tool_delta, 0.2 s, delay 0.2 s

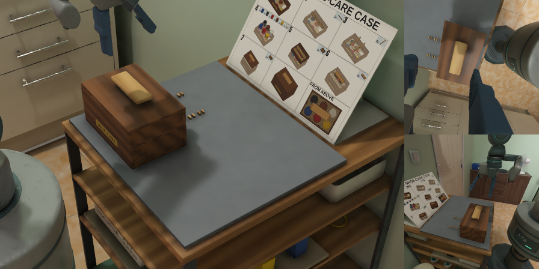R -190 762 1204, 0 100 1, -82 0 -58, 90. Base. Camera 1035, 0 64 77, 100 0 0

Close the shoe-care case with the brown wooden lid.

done
